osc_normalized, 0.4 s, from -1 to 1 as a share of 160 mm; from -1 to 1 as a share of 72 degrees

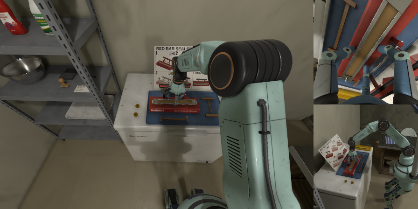R 542 98 84, 1 0 -100, 100 -3 1, 64, tips 0 -37 147, 35 22 148, -35 22 147. Base. Head 0 52. Camera 48 210 665, 62 0 -79, 0 -100 0

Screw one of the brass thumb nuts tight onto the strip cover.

[-0.037, 0.209, 0.242, 0.000, -0.001, 0.275, 0.06, 0.000, 0.001, 0.000, -0.011, -0.008, -0.006, 0.013, -0.013, 0.000, 0.000, 0.000, 0.000, 0.000, 0.000]
